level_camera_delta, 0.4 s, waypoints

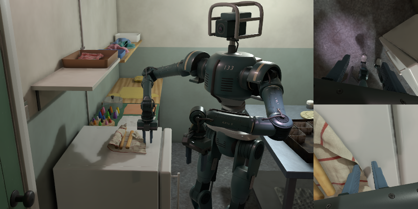R -51 744 1576, 0 100 -1, 100 -1 -9, 26. L 156 617 1088, 0 100 0, -65 0 76, 67. Base. Camera 773, 0 32 95, 100 0 0

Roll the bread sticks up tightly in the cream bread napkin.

R493464506500500500508 L500500500 B500500500
